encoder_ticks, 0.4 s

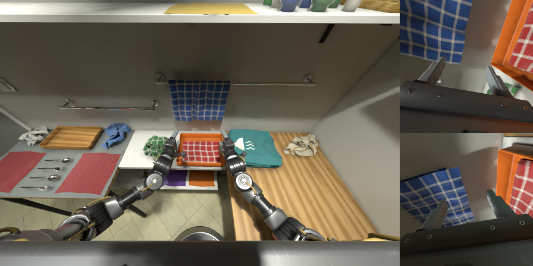R joints 9 11 -35 92 20 -16 -75, 627 -130 196, 97 20 -14, -14 0 -99, 81. L joints 18 21 -55 91 33 -19 117, 629 132 197, 97 -22 -14, -14 0 -99, 81. Torso joints 914. Base. Head 0 49. Camera 128 0 807, 66 0 -75, 0 -100 0
2152,2177,1652,3092,2273,1869,1189,81,2253,2286,1427,3080,2419,1828,3379,81,914,0,0,2048,2048,2603

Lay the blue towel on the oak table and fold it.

2172,2156,1643,2967,2319,2129,1180,89,2257,2245,1427,2944,2494,2078,3375,89,914,0,0,2048,2048,2603
